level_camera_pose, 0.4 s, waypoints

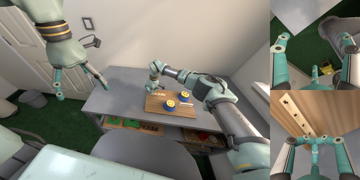R 126 545 466, 0 100 0, -94 0 -33, 0, tips 0 -7 133, 7 4 133, -7 4 133. L -180 225 236, 0 100 0, 98 0 -21, 142, tips 0 82 147, 71 -41 147, -71 -41 147. Base. Camera 1430, 0 74 67, 100 0 0
R531636366500600500406500467000t500500500i500500500m500500500 L455556309500600500598500479142t500500500i500500500m500500500 B500500500

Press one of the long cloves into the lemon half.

R533629365500600500405500468000t500505497i494497496m507496495 B500499500
